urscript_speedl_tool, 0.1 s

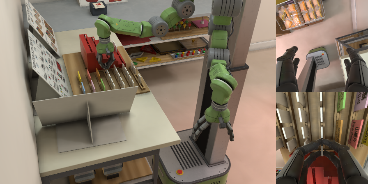R -166 933 1503, 0 100 0, -95 0 -32, 0, tips 19 -4 146, 18 7 146, -18 8 146, -18 -8 146. L 320 901 924, 0 100 0, -100 0 1, 126, tips 18 74 147, 18 -74 147, -18 -74 147, -18 74 147. Base. Camera 1872, 1 60 80, 100 -2 0

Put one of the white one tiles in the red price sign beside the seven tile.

speedl(in_tool([-0.051, -0.039, -0.158, 0.00, 0.00, 0.00]), a=5) # right
rq_move(255) # right
set_thumb([-0.009, 0.014, -0.014]) # right
set_index([0.000, -0.013, -0.014]) # right
set_middle([0.000, -0.010, -0.005]) # right
set_ring([0.000, 0.016, -0.011]) # right
speedl(in_tool([0.000, 0.000, 0.000, 0.00, 0.00, 0.00]), a=5) # left
rq_move(0) # left
set_thumb([0.000, 0.000, 0.000]) # left
set_index([0.000, 0.000, 0.000]) # left
set_middle([0.000, 0.000, 0.000]) # left
set_ring([0.000, 0.000, 0.000]) # left
set_base([0.000, 0.000, 0.00])
